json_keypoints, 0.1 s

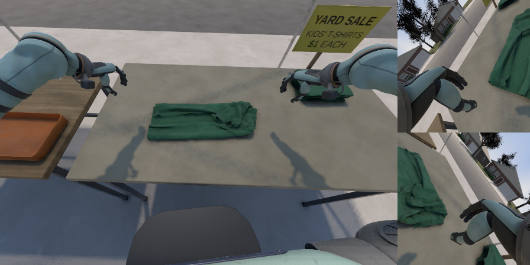R 498 -359 178, 8 4 -100, 93 37 9, 37, tips 13 15 105, 18 64 105, 3 64 105. L 579 224 179, 8 -4 -100, -86 49 -9, 37, tips 13 -14 105, 17 -64 105, 3 -64 105. Base. Head -6 49. Camera 150 -8 528, 53 -6 -84, -10 -100 1
{"right": {"points": [487.9, -363.1, 297.6, 471.6, -369.2, 175.5, 524.3, -348.3, 180.7], "thumb": [12.9, 14.5, 104.5], "index": [17.6, 64.2, 105.5], "middle": [3.3, 64.1, 105.2]}, "left": {"points": [569.6, 229.6, 298.3, 554.5, 238.5, 176.2, 604.0, 210.1, 181.4], "thumb": [12.7, -14.4, 104.7], "index": [17.5, -64.1, 105.1], "middle": [3.4, -64.4, 105.5]}, "base": [0.0, 0.0, 0.000], "head": [-0.098, 0.849]}

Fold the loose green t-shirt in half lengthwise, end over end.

{"right": {"points": [486.7, -363.1, 298.9, 470.6, -369.2, 176.8, 523.3, -348.3, 182.1], "thumb": [12.8, 14.7, 104.5], "index": [17.6, 64.4, 105.6], "middle": [3.3, 64.0, 105.3]}, "left": {"points": [568.3, 229.6, 299.6, 553.4, 238.6, 177.5, 602.9, 210.3, 182.8], "thumb": [12.6, -14.5, 104.7], "index": [17.6, -64.0, 105.7]}, "base": [0.1, 0.0, 0.001], "head": [-0.100, 0.848]}
